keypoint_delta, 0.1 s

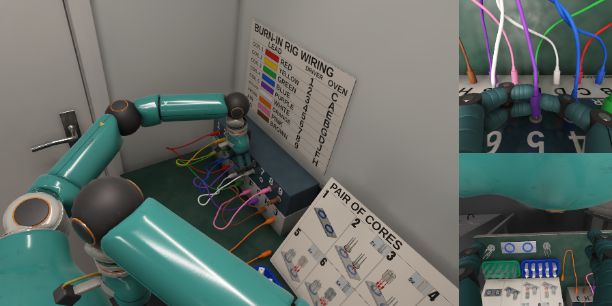R -108 514 230, 1 100 0, -52 0 85, 126, tips 0 -75 146, 12 74 147, -12 74 147. L 69 715 784, 9 99 5, -47 0 89, 4, tips 0 12 128, 12 -9 130, -12 -10 130. Base. Camera 840, 4 64 76, 100 -6 0

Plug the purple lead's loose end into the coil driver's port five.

R501500500 L506501503502500497498500505t500487491i500511493m500513493 B500500500
